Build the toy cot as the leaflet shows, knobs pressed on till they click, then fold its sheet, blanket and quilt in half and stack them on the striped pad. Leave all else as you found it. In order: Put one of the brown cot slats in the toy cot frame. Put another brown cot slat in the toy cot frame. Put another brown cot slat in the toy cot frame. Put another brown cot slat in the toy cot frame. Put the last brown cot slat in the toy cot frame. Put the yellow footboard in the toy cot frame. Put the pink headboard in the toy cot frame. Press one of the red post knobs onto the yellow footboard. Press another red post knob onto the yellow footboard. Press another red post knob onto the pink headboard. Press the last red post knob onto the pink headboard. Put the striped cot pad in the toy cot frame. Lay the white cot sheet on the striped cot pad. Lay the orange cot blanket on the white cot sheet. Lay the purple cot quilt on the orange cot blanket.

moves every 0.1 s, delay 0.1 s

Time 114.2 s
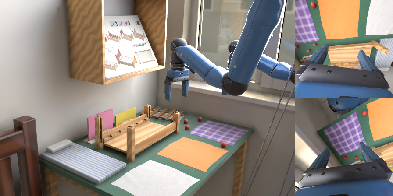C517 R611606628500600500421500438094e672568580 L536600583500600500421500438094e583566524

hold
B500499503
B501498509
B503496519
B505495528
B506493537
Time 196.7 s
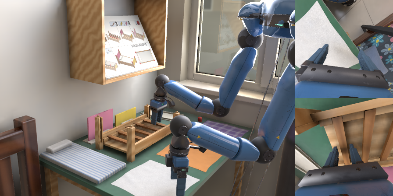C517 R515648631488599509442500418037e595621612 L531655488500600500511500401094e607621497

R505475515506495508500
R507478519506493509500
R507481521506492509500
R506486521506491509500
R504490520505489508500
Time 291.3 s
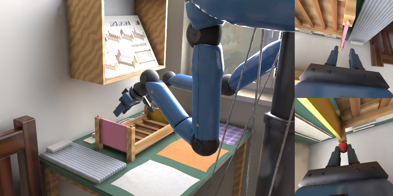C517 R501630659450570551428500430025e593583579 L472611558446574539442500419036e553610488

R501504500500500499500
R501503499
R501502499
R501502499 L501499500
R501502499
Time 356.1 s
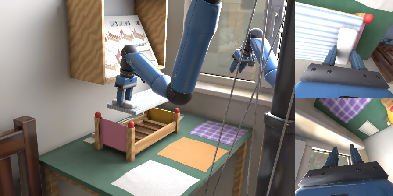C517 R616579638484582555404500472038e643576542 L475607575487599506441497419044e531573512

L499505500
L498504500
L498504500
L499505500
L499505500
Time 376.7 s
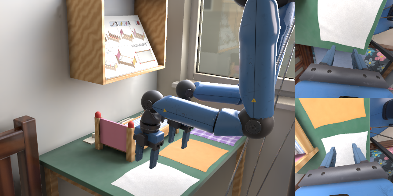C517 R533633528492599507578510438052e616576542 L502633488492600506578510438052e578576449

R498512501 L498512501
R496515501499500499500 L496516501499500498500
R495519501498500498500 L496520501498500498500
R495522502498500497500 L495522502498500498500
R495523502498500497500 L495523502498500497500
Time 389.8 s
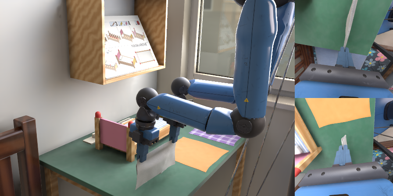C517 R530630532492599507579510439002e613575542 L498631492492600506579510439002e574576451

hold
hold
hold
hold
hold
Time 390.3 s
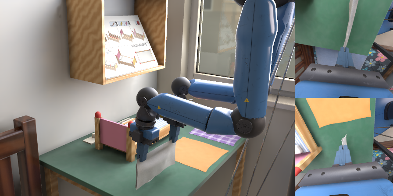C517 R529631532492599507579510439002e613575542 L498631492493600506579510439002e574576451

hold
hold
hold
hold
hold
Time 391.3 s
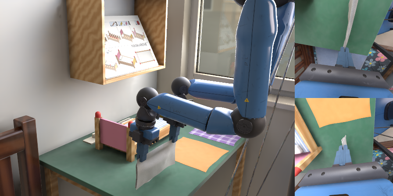C517 R529631532492599507579510439002e613575542 L498631492492600506579510439002e574576451

hold
R503498504 L503498504
R506496509501500501500 L506496509501500501500
R508495515502500502500 L509495514501500502500
R511493519502500502500 L512493518502500502500
R514492523502500502500 L514491523502500502500
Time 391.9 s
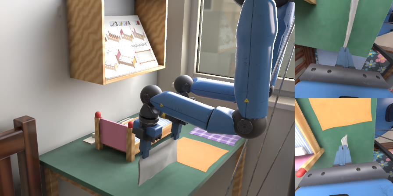C517 R533628538490599509579513440002e618576544 L502629497490599508579512440002e575576450

R516491527502499503500 L516490527503500503500
R516490529502499503500 L517490528503499503500
R516490528503500503500 L516490528503499503500
R515491528503500503500 L515490528503500503500
R514491529503500503500 L515491528503500503500
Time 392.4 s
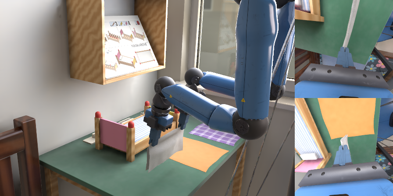C517 R542623555483598513578521441002e630576545 L511623515483598512578521441002e573576448

R514491530503500503500 L515491529503500503500
R513492530503499504500 L514492530503500503500
R512492530504499504500 L513492530503499504500
R512492531504500503500 L512492530504499504500
R511493531503500504500 L512493531504500503500
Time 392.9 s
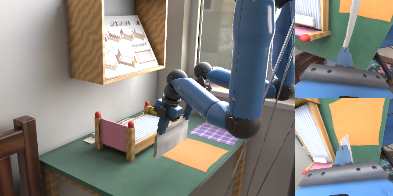C517 R548618573476596518577529443002e638576542 L518618532476595518577530443002e569576451

R511493531503500504500 L511494531503500503500
R509493532504500504500 L509494531503500504500
R507494531504500504500 L508494531503500504500
R504495530504500504500 L504494530504500504500
R500495530504499504500 L500495529504500504500
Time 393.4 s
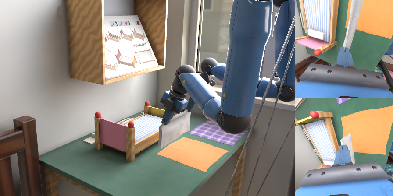C517 R552615588469592522575538445002e639575538 L522616547469593522575538445002e565576460

R495496529504500504500 L496496528503500504500
R492497527504500504500 L492496527503499505500
R487497526504500504500 L488497525504500505500
R484498525504500504500 L484498524504500504500
R480498524504500505500 L480498524504500504500
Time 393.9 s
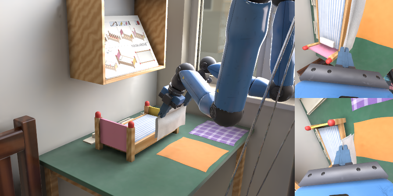C517 R546613603462588528572547449002e632576541 L516614562462588527572547448002e562575471

R477499522504500505500 L477499523504500505500
R474499522504500505500 L475499522504500505500
R473499522504500505500 L473499521504500505500
R473499522503500505500 L473500521504500505500
R473499521503500505500 L473500522504500505500
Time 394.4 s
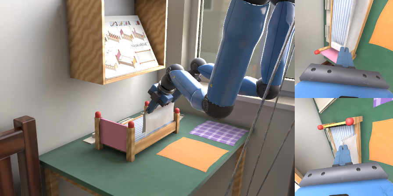C517 R531613616454582534567557452002e621576548 L501614574454582533567557452002e557572481

R473500521504500504500 L473500522503500504500
R474501521503500503500 L473500521503500504500
R474501521502500503500 L473501520503500503500
R473501521502500503500 L474502520502500502500
R473502521 L473502520
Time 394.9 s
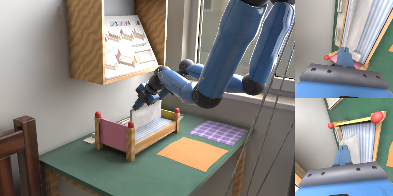C517 R515614627449577537563563455002e609574557 L486615586449578537563563455002e550567492

R474502520 L474502520501500501500
R477502518 L476503519
R479502516 L479503516
R483502513 L483502513
R487501510 L486501510
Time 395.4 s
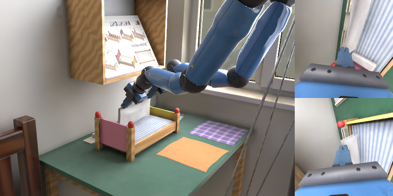C517 R502616637448577537563564455002e597569567 L472617596448577537563564456002e541557504

R490500507 L490500507
R493500505 L494500505
L497500502
hold
R500499500
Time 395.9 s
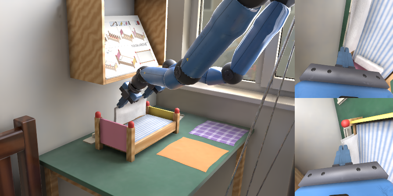C517 R499616639448577537563564455002e594567569 L469617598448577538563564456002e538553508

hold
hold
hold
hold
hold
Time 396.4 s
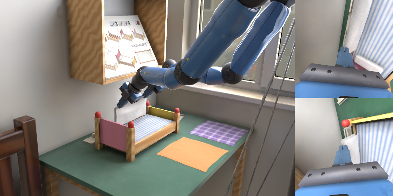C517 R499616639448577537563564455002e593567569 L469617598448577538563564456002e538553508

hold
hold
hold
hold
hold
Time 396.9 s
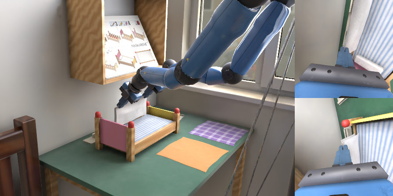C517 R499616639448577538563564455002e593567569 L469617598448577538563564456002e538553508

hold
hold
hold
hold
hold
hold
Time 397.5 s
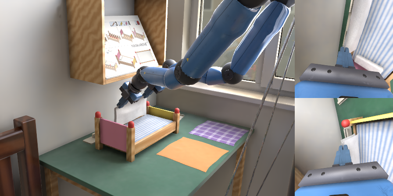C517 R499616639448577538563564455002e593567569 L469617598448577538563564456002e538553508

R502501499 L502500499
R504502497 L503501498
R505503496 L505503497
R506505495 L507503495
R508507494 L508505494
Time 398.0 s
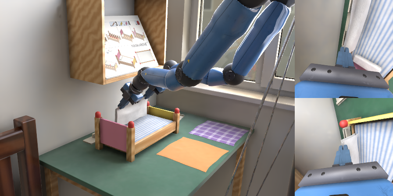C517 R501618638448577537563564455002e595568568 L471618596448577537563564456002e539555506

R509507493 L509507494
R509508494 L509508494
R509510494 L508509493
R508509494 L508509493
R508509493 L508509494
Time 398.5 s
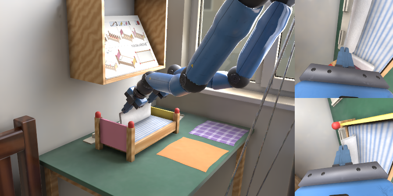C517 R506623634448577538563564455002e600570564 L477623593448577538563564456002e543559502

R508509493 L508509494
R509510493 L508509494
R509510494 L509510493
R508509494 L509510493
R508509494 L508509494
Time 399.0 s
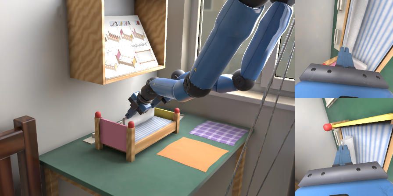C517 R511628631448577537563564455002e604572561 L481628590448577538563564456002e546562498

R508509494 L508509494
R509510493 L508509494
R509510493 L508509493
R508509494 L509510493
R508509494 L509509494
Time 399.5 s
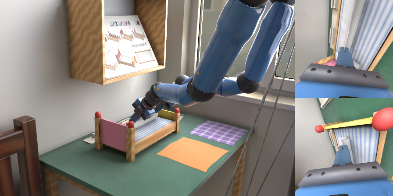C517 R515634628448577538563564455002e609574558 L486634586448577538563564456002e548565495

R508509494 L508509493
R508509493 L508509493
R509509493 L509509494
R509508493 L509508493
R509507494 L508507493
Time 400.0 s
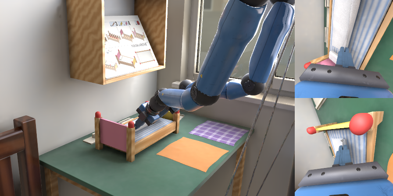C517 R520639624448577538563564455002e613575555 L491639583448577537563564456002e551567492

R508506494 L507506494
R506505495 L507505495
R505504496 L506504496
R504503497 L504503497
R503502498 L502502498
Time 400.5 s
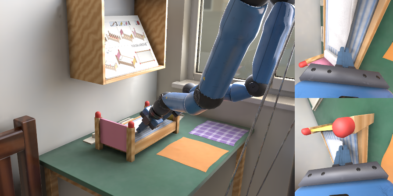C517 R524642621448577537563564455002e616575553 L494642580448577538563564456002e553568489

hold
hold
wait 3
R500500500500500501515 L500500500500501500515
hold
hold
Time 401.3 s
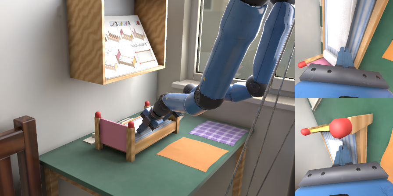C517 R524642621448576538562564455002e616576553 L494642580449577538562564455002e553569489

hold
hold
hold
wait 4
R501498499 L502498499
R502496498500500499500 L503496498
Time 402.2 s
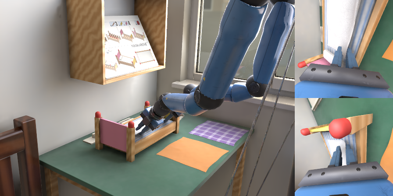C517 R524642621448577537562564455017e616576552 L495641580449577538562564455017e553569488

R504495497 L503495497499500500500
R505494496 L504494496
R506493495 L506492496
R506491495499500499500 L507491495500500499500
R506490495 L507491495499500498500
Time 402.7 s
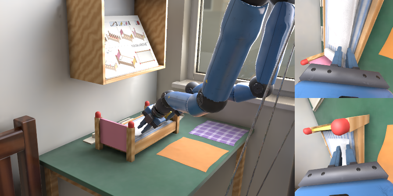C517 R527638619449578537563563455017e619576550 L497638578449578537563563454017e556571484

R506490495 L506491495
R507491495499500499500 L506491495
R506492496 L506492496
R504495498 L504495497499500499500
hold
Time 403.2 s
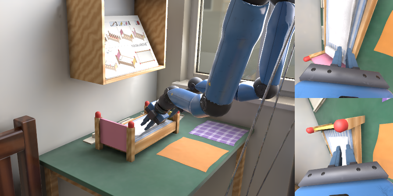C517 R530634617450579536564562454017e623576548 L501634576451579536564561453017e557572481

R500500500
hold
hold
hold
R504499497499500499535 L504499498499500499535
